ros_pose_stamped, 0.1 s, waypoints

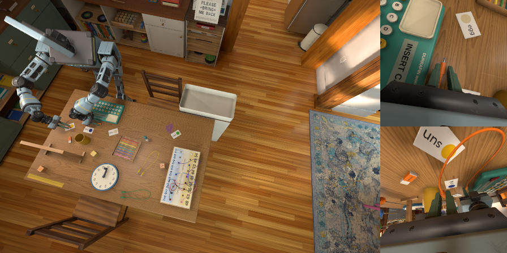R 653 -92 86, 12 69 -71, -99 17 0, 12. L 582 121 17, 8 57 -82, 99 -14 0, 18. Base. Camera 1075 944 1417, -35 2 -94, -5 100 4
right_pose: {position: {x: 0.6527, y: -0.0922, z: 0.0860}, orientation: {x: -0.596, y: 0.707, z: 0.246, w: 0.290}}
right_gripper: {position: 0.0116}
left_pose: {position: {x: 0.5819, y: 0.1210, z: 0.0174}, orientation: {x: -0.718, y: -0.627, z: -0.229, w: 0.198}}
left_gripper: {position: 0.0179}
base: {forward: 0.0000, left: 0.0000, turn_left: 0.000}

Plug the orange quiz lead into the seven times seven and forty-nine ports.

right_pose: {position: {x: 0.6519, y: -0.0928, z: 0.0868}, orientation: {x: -0.600, y: 0.702, z: 0.249, w: 0.293}}
right_gripper: {position: 0.0000}
left_pose: {position: {x: 0.5824, y: 0.1213, z: 0.0145}, orientation: {x: -0.718, y: -0.628, z: -0.228, w: 0.197}}
